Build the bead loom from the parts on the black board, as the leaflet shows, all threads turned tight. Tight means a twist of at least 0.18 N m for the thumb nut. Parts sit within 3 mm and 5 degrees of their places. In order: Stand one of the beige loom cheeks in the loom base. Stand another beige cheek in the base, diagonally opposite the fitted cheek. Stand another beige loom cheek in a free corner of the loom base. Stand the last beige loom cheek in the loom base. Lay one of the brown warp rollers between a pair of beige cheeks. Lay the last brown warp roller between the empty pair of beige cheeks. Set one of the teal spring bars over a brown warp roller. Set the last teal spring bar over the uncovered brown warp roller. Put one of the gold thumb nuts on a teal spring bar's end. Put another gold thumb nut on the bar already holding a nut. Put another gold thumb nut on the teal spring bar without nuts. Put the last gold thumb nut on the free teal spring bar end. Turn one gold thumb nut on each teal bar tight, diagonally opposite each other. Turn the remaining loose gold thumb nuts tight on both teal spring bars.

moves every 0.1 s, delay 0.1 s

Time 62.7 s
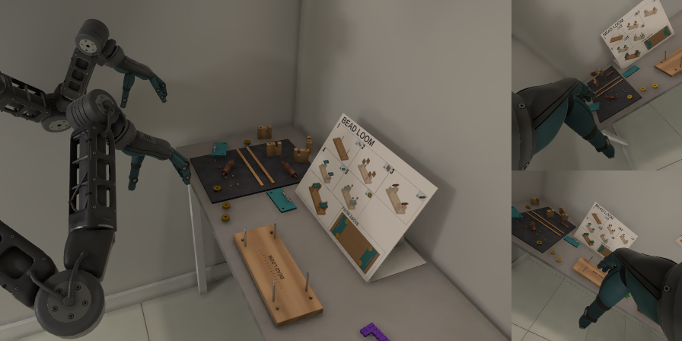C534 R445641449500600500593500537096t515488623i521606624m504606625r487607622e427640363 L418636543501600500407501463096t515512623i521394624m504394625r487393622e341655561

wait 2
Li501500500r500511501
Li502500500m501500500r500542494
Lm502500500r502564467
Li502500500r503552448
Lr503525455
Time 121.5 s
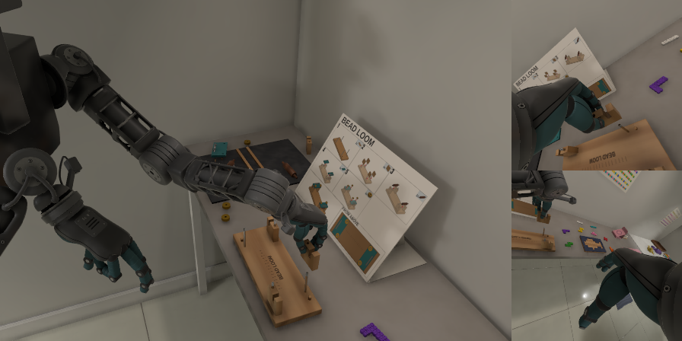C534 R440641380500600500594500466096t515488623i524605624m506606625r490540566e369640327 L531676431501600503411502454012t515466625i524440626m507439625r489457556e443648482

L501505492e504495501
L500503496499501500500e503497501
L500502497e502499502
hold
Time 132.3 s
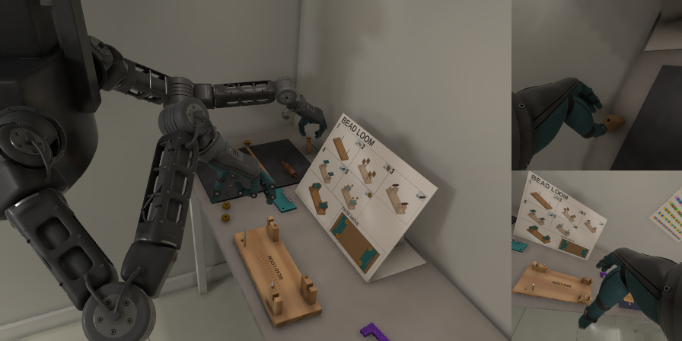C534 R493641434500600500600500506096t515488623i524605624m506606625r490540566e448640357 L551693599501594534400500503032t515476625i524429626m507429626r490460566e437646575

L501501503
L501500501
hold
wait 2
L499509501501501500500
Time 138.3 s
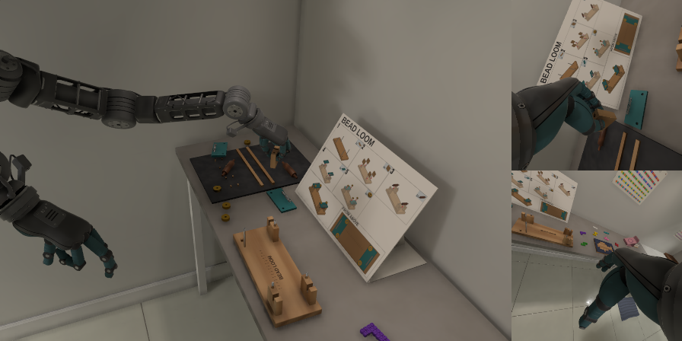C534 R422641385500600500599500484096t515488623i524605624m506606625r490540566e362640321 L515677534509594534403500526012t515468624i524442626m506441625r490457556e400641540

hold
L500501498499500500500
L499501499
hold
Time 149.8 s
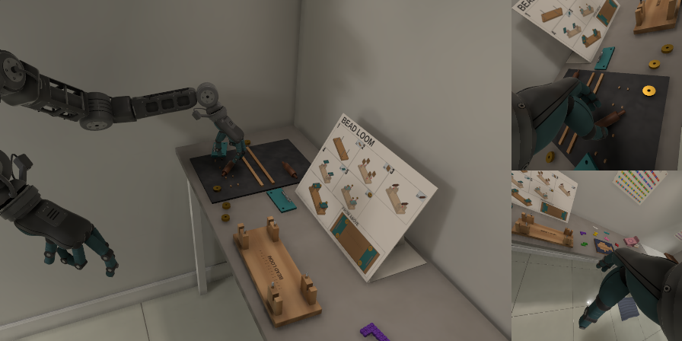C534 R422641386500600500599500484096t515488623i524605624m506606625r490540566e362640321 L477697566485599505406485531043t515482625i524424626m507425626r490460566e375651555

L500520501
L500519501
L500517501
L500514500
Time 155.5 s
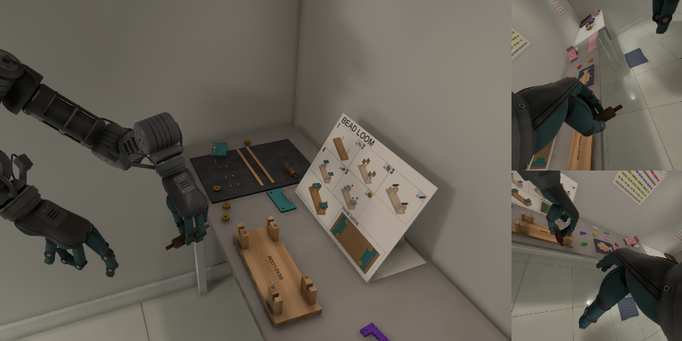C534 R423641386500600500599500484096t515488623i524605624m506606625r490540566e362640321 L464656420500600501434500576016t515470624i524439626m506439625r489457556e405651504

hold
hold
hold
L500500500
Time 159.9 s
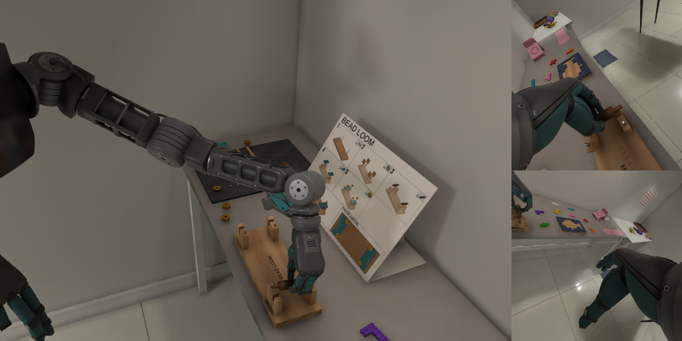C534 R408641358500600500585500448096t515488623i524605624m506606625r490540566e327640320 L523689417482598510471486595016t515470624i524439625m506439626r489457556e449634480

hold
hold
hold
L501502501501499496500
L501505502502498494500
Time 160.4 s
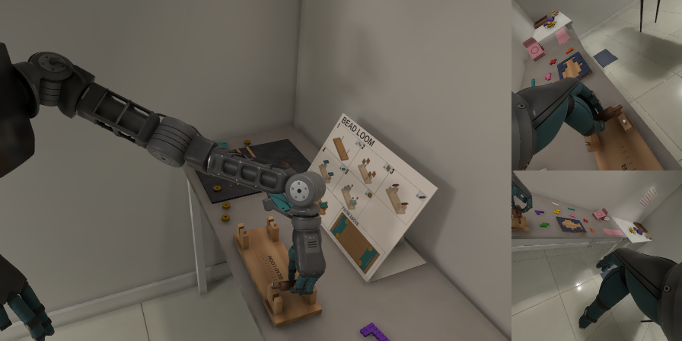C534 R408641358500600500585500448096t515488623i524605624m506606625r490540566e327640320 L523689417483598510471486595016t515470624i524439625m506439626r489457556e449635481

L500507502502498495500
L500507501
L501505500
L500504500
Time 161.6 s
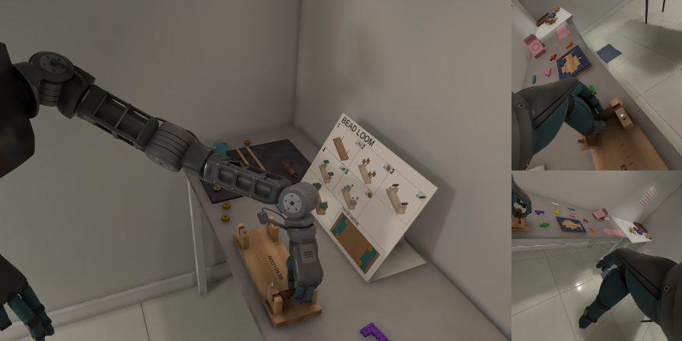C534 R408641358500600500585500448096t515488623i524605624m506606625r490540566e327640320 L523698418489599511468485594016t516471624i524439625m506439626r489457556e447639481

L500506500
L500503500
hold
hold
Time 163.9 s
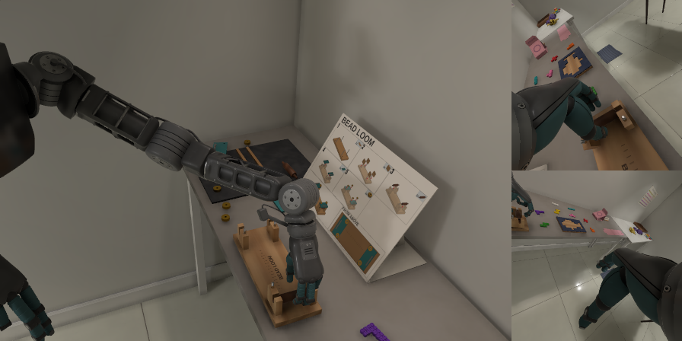C534 R408641358500600500585500448096t515488623i524605624m506606625r490540566e327640320 L523692418489599511467486593042t515482625i524425625m506425626r490460566e448639483

L502468538499487499500
L502482550499484499500
L502494555499483499500
L503499556499482499500
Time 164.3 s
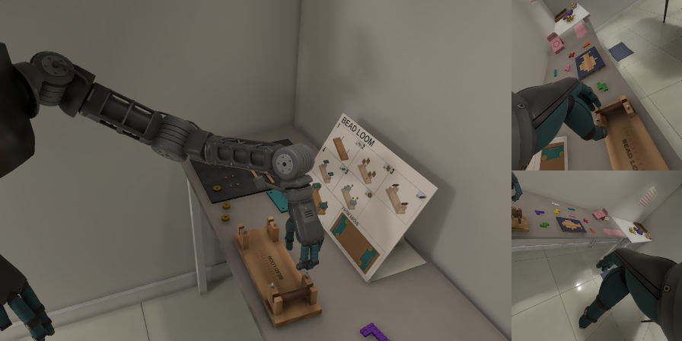C534 R408641358500600500585500448096t515488623i524605624m506606625r490540566e327640320 L524678436489599507450488586042t515482625i524425625m506425626r490460566e445644504

L503501556499482499500e486505547
L503500556500482499500
L503500556500482499500
L503500555499482499500
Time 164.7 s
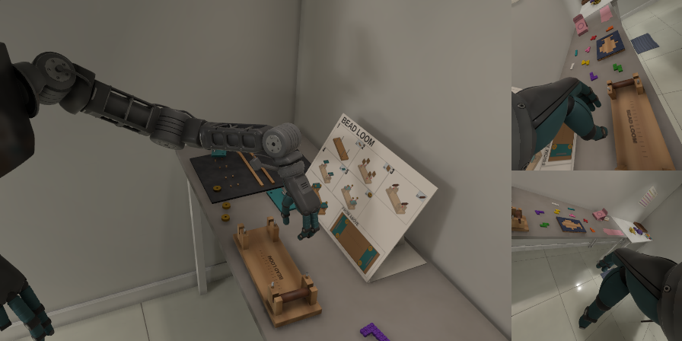C534 R408641358500600500585500448096t515488623i524605624m506606625r490540566e327640320 L525678456489599504431490572042t515482625i524425625m506425626r490460566e440645519

L503501556500482498500
L503500556500482498500
L503500556500482498500
L503500556500482498500
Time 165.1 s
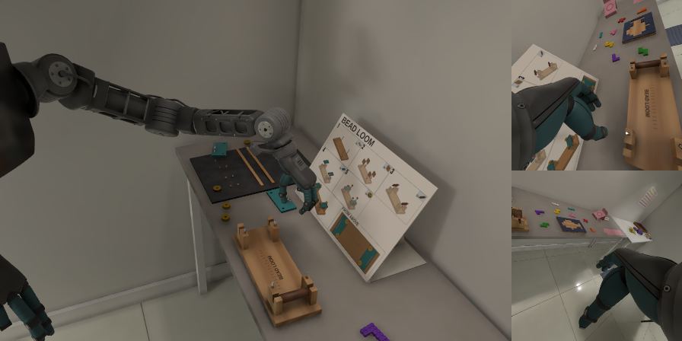C534 R408641358500600500585500448096t515488623i524605624m506606625r490540566e327640320 L527678482491600500413492549042t515482625i524425625m506425626r490460566e431644538

L502501556501482499500
L502500555501482499500
L503500556501482498500
L503500556501482498500
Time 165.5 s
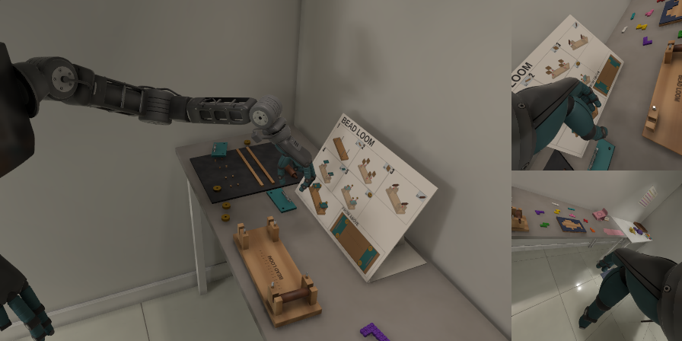C534 R408641358500600500585500448096t515488623i524605624m506606625r490540566e327640320 L528678505494600498403494524042t515482625i524425625m506425626r490460566e424641548

L503500556501482498500
L503500555501482498500
L503500555501482498500
L503500556501482499500
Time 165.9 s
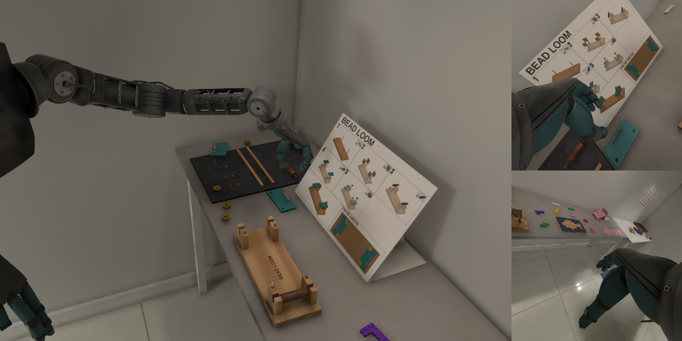C534 R408641358500600500585500448096t515488623i524605624m506606625r490540566e327640320 L529678529497600498400497498042t515482625i524425625m506425626r490460566e418640553

L503500556502482499500
L503503554502482499500
L502510553502482498500
L502522544501485499500
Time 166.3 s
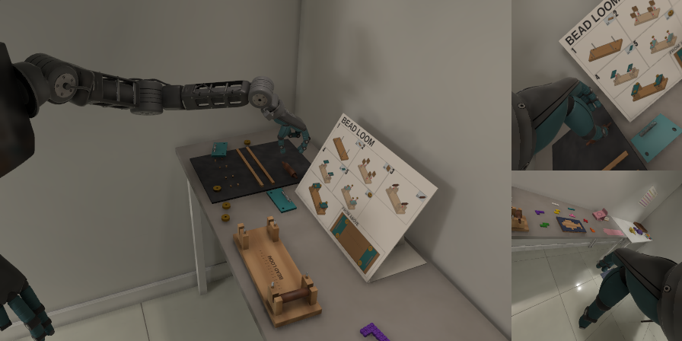C534 R408641358500600500585500448096t515488623i524605624m506606625r490540566e327640320 L530679549499600499403498476042t515482625i524425625m506425626r490460566e417639554

L501536529501490499500
L501539514501495499500
L500531505
L500518501
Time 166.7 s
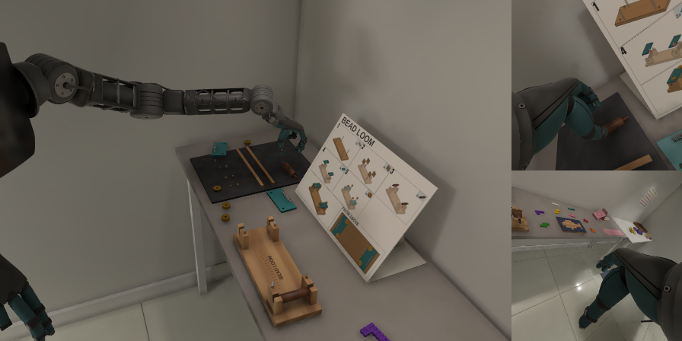C534 R408641358500600500585500448096t515488623i524605624m506606625r490540566e327640320 L530691563500600499408500460042t515482625i524425625m506425626r490460566e417642552

L500510500
L500506499
L500503499
L500501500
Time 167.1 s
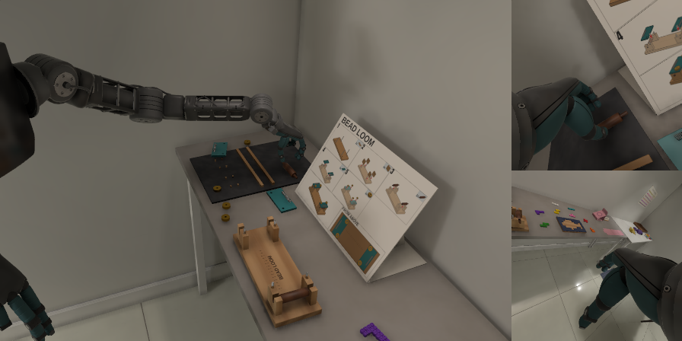C534 R408641358500600500585500448096t515488623i524605624m506606625r490540566e327640320 L530697563500600500408500460042t515482625i524425625m506425626r490460566e417644551

hold
hold
L501509501
L502518501500501501500
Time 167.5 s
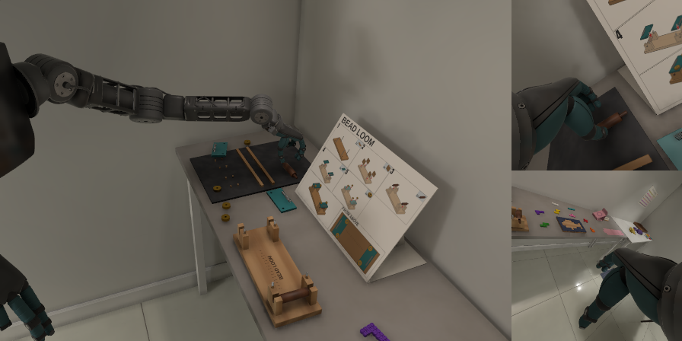C534 R408641358500600500585500448096t515488623i524605624m506606625r490540566e327640320 L531698563500600500408500460042t515482625i524425625m506425626r490460566e417644550

L502522501
L501520501
L500518500
L499515500
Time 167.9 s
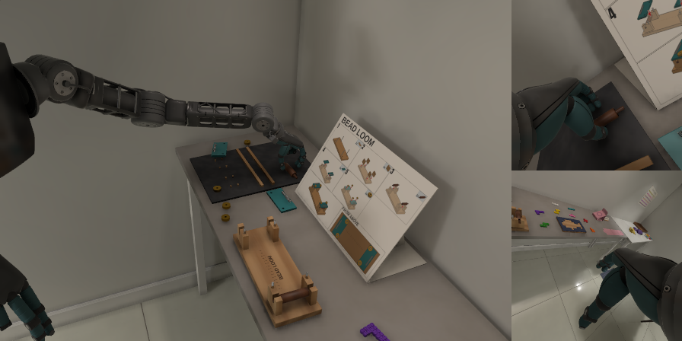C534 R408641358500600500585500448096t515488623i524605624m506606625r490540566e327640320 L531706564499600500408499461042t515482625i524425625m506425626r490460566e419646548

L500508500
hold
hold
hold
Lt500495500i500504500m500505500
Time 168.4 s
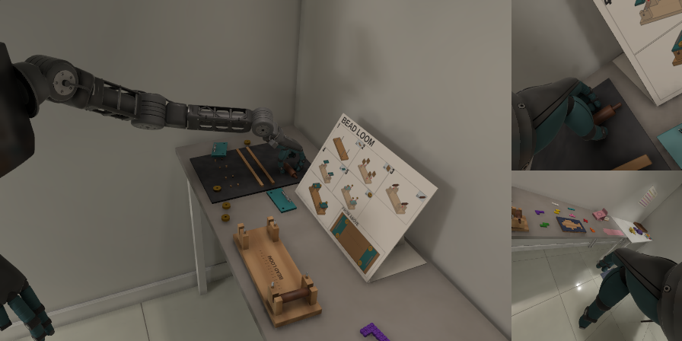C534 R408641358500600500585500448096t515488623i524605624m506606625r490540566e327640320 L531709564500600500408500461042t515482625i524425625m506425626r490460566e419647547

hold
Lt500495500i500504500m500505500
Lt500495500i500504500m500506500
Lt500495500i500504500m500506500
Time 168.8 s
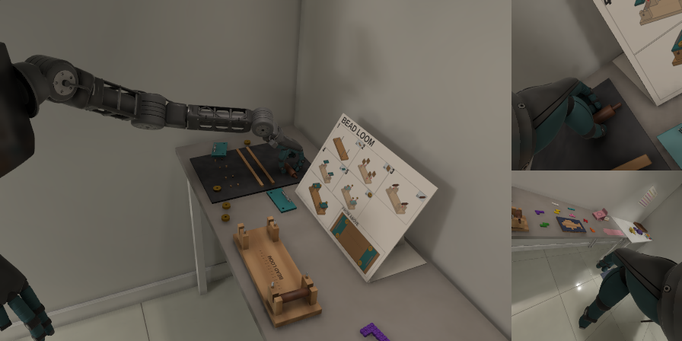C534 R408641358500600500585500448096t515488623i524605624m506606625r490540566e327640320 L531709564500600500408500461033t515477625i524429625m506430626r490460566e419647547

Lt500495500i500504500m500506500
Lt500495500i500504500m500506500
Lt500495500i500504500m500506500
Lt500495500i500504500m500506500
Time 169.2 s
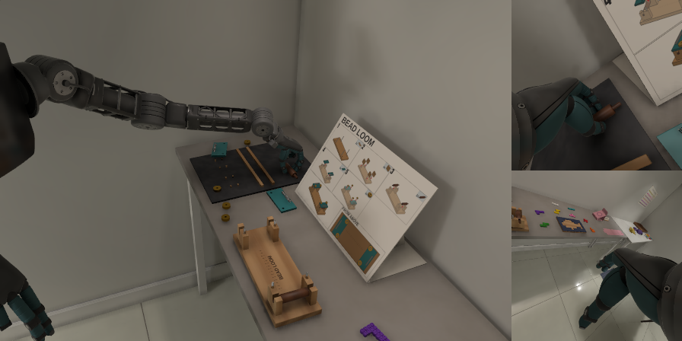C534 R408641358500600500585500448096t515488623i524605624m506606625r490540566e327640320 L531709564500600500408500461021t515472625i524434625m506437626r490460566e419647547

Lt500500499i500504500m500501499
Li500504500m500500499
Li500505500
Lt500494499i500500499m500504499
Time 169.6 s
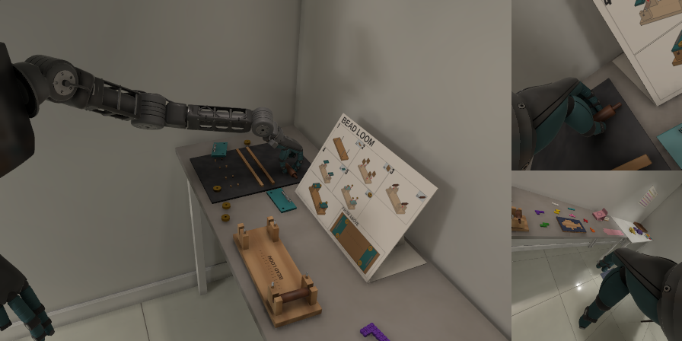C534 R408641358500600500585500448096t515488623i524605624m506606625r490540566e327640320 L531709564500600500408500461020t515473624i524438625m507438626r490460566e419647547

Lt501489498i499501499m500506498r500500499
Lt501486497i499502499m499507498r500500497
Lt501488497i499504499
Li499505499r500500497
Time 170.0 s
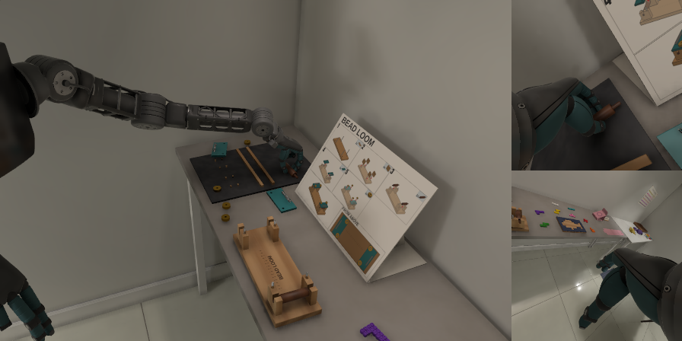C534 R408641358500600500585500448096t515488623i524605624m506606625r490540566e327640320 L531709564500600500408500461017t516470624i523437625m506439626r490460563e419647547

Lm500507497r500500497
hold
Lt500490497r500500497
hold
L500493500r500499497
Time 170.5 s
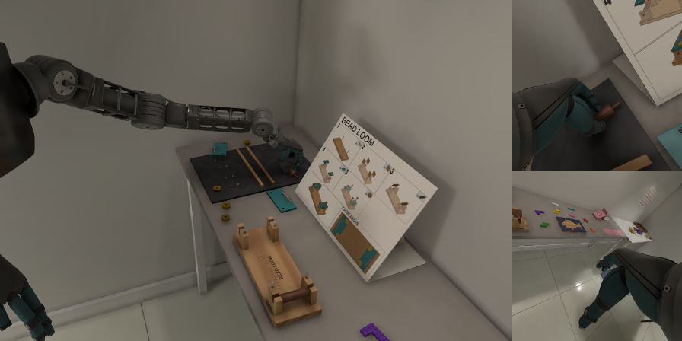C534 R408641358500600500585500448096t515488623i524605624m506606625r490540566e327640320 L531709564500600500408500461017t516470624i523438625m506439626r490460560e419647547

L500479500
L499465495500503500500
L496456486500508499500r500499499
L491462472499516500500
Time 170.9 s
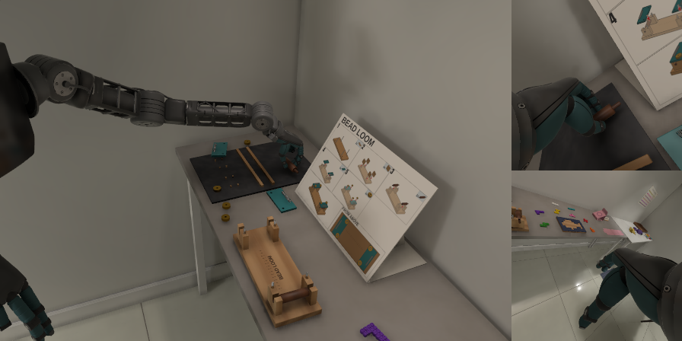C534 R408641358500600500585500448096t515488623i524605624m506606625r490540566e327640320 L531701563500600500407500462017t516471624i523438625m506439626r490459557e418645549

L486476459499524500500
L483489450498529500500t499489498r499499499
L481497446498531500500
L482500445498532500500
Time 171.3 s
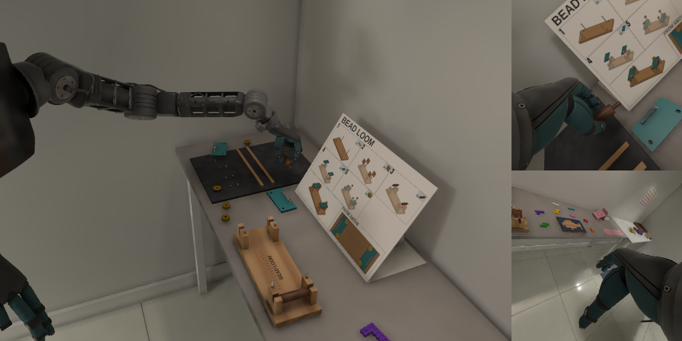C534 R408641358499600500585500448096t515488623i524605624m506606625r490540566e327640320 L525689545501600499400501498017t515471624i523438625m506439626r490458556e410644555

L482501445498532500500e496499503
L482501445498532501500
L482501446498532501500
L482500445498532501500
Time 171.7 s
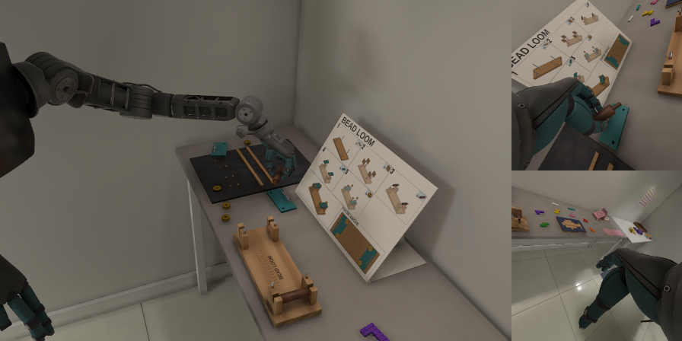C534 R408641358500600500585500448096t515488623i524605624m506606625r490540566e327640320 L517689522499600498409500542017t515471625i523438625m506439626r489457556e409644556

L482500445498532501500
L483500446498532501500
L483501446498532501500
L483500446498531501500
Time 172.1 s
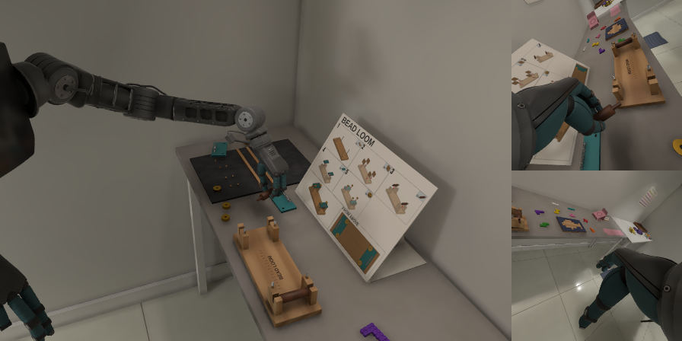C534 R408641358500600500585500448096t515488623i524605624m506606625r490540566e327640320 L510689499497600497438501578017t515471625i523438625m506439626r489457556e415644552

L483500447498530502500
L486501457498525502500
L491504472499516501500
L495505486500509500500
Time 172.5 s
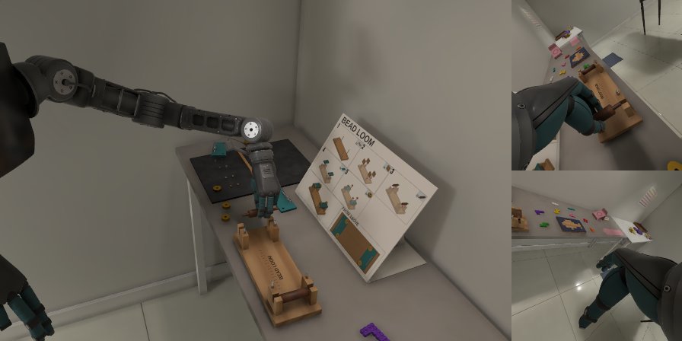C534 R408641358500600500585500448096t515488623i524605624m506606625r490540566e327640320 L504690479495600497472502596017t515471625i523438625m506439626r489457556e423646544

L497505493500504500500
L499502496499502500500
L500501498
hold
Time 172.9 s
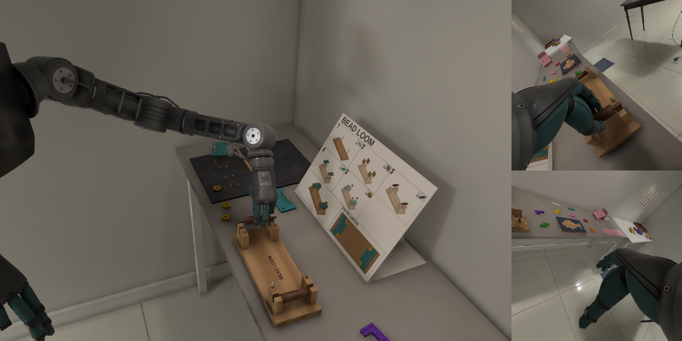C534 R408641358500600500585500448096t515488623i524605624m506606625r490540566e327640320 L502691476494600497478502598017t515471625i523438625m506439626r489457556e423647542

hold
L499500500501497498500
L499500500502494496500
L498501500502494496500
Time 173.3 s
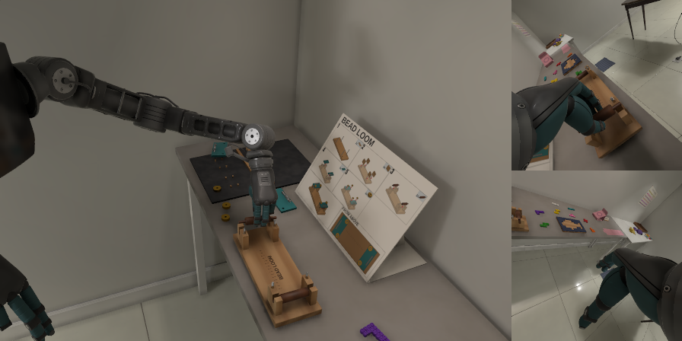C534 R408641358500600500585500448096t515488623i524605624m506606625r490540566e327640320 L502692476497600498474501597017t515471625i523438625m506439626r489457556e422647544

L499502499501495497500
L500504499500497498500
L500504500
L500504501
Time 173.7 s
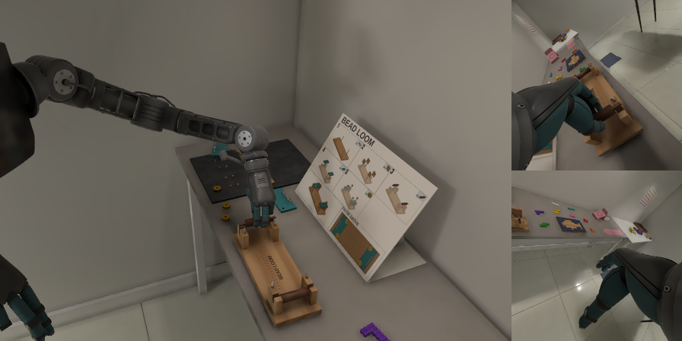C534 R408641358500600500585500448096t515488623i524605624m506606625r490540566e327640320 L502693476500600498470502595017t515471625i523438625m506439626r489457556e420647545

L500504500
L500507500
L500510500
L500511500
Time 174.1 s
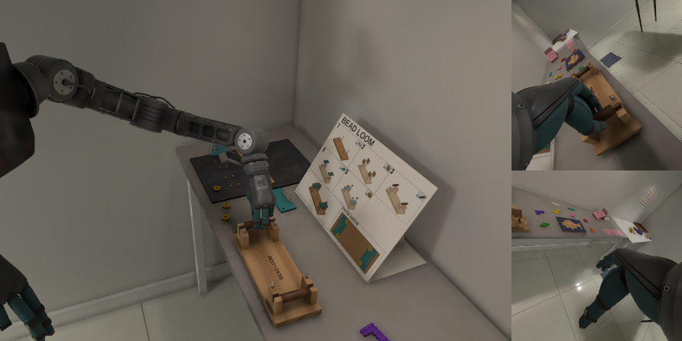C534 R408641358500600500585500448096t515488623i524605624m506606625r490540566e327640320 L502695477500600498470502595017t515471625i523438625m506439625r489457556e420648545

L500511499
L500510499
L500510499
L500507499t502489497i500503499
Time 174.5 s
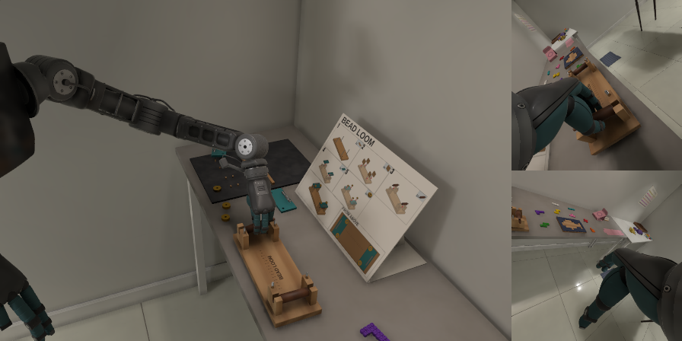C534 R408641358500600500585500448096t515488623i524605624m506606625r490540566e327640320 L502700476500600498470502595007t514465623i523440625m506444624r489457556e419650544

Lt501497499i500503499m500502500
Lt501500500m500500501
Lr500500501
Li500501500
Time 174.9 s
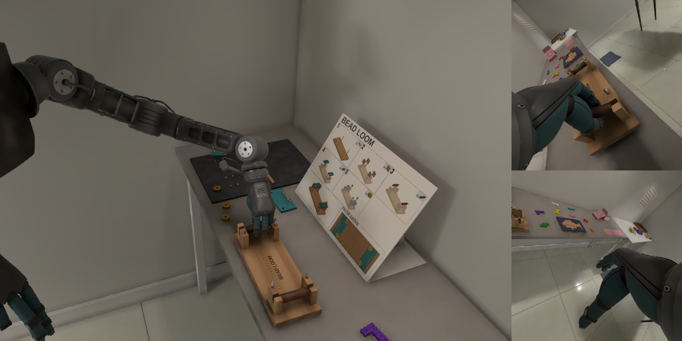C534 R408641358500600500585500448096t515488623i524605624m506606625r490540566e327640320 L502701476500600498470502595006t515464623i523441624m506445624r489457556e419650543

Lt500500501r501501502
hold
Lt500499500r499500500
Lt500500499i500499500m500499500r499499499
Lt500503499i500497500m500496500
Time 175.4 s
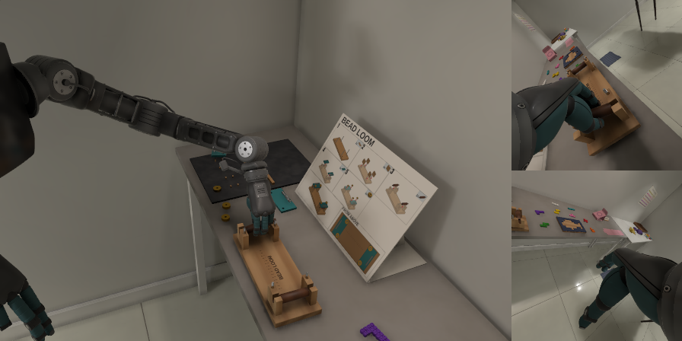C534 R408641358500600500585500448096t515488623i524605624m506606625r490540566e327640320 L502701476500600498470502595007t514465624i523441625m506445624r489458557e419650543

Lt500505500i500495500m500494500
Lt500511501i500490501m500487501r501502504
Lm500489501r501501505
Lm500492501r501501505
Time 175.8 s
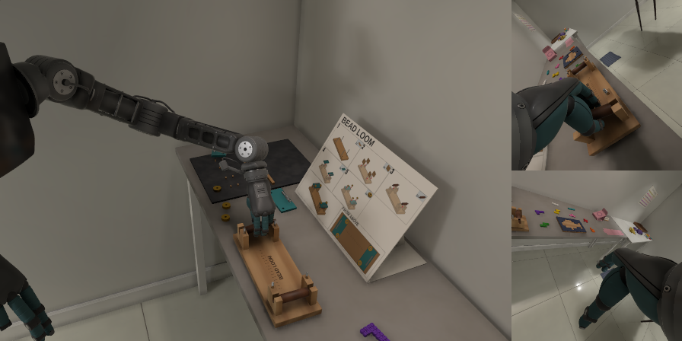C534 R408641358500600500585500448096t515488623i524605624m506606625r490540566e327640320 L502700476500600498470502595018t514470624i523436625m506438624r489458557e419650543

Lt501503500r500501505
Lr500501504
Lm500499500r500501503
Lr500500502
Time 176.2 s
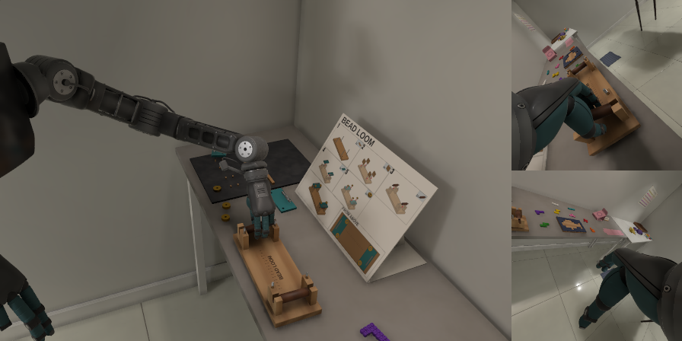C534 R408641358500600500585500448096t515488623i524605624m506606625r490540566e327640320 L502700476500600498470502595031t515476624i523430626m506431625r490460564e419650543

hold
Lt500504500i501495500m500496500
L500496500500499500500
L500492500
L500490500501498499500i500499500
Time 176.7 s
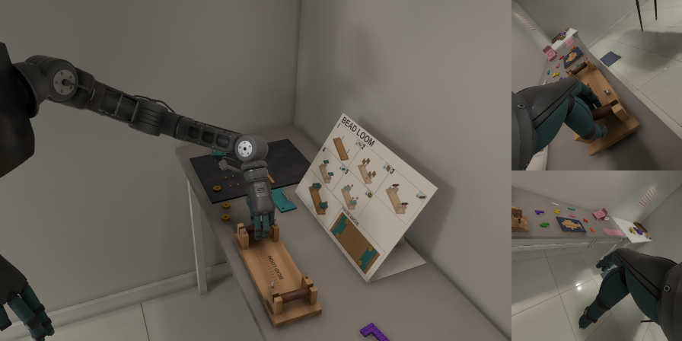C534 R408641358500600500585500448096t515488623i524605624m506606625r490540566e327640320 L502699476500600498469502595038t515480624i524426626m506427625r490460566e419650544

L500490500
L500490500500498500500
L500490500500498500500
L500491500
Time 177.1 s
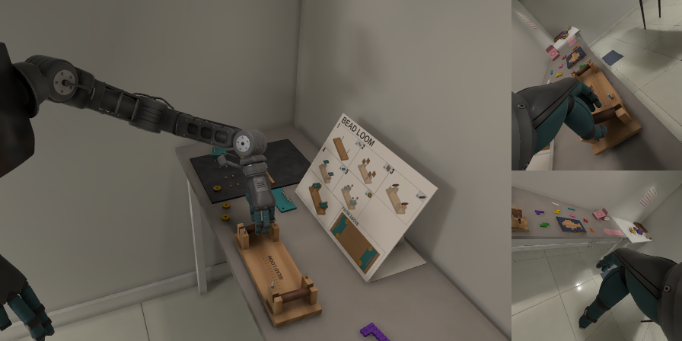C534 R408641358500600500585500448096t515488623i524605624m506606625r490540566e327640320 L502695476501600499467501594039t515480624i524426626m506426625r490460566e419648545

L500493500
L500495500
L500497500500499500500
hold
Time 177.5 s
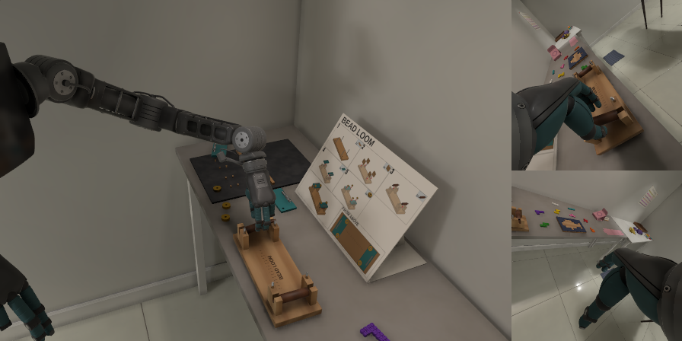C534 R408641358500600500585500448096t515488623i524605624m506606625r490540566e327640320 L502692476501600499466501594039t515480624i524426626m506426625r490460566e419647546

hold
hold
L500501500501501497500
L499503499502502494500
L498504499502503493500
